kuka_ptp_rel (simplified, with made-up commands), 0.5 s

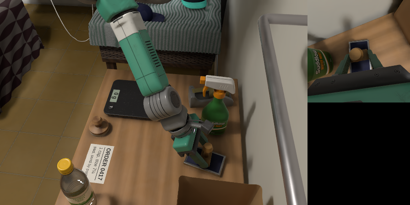R joints -8 61 124 48 -38 -29 97, 619 -168 835, 56 -8 -83, -14 -99 0, 53. Torso joints 374. Camera 564 -611 1549, -13 65 -75, 99 16 -3

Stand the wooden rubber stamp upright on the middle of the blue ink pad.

PTP_REL {A1 0.02, A2 -0.18, A3 -0.01, A4 -0.13, A5 0.32, A6 0.06, A7 -0.20}
GRIP(42.9)
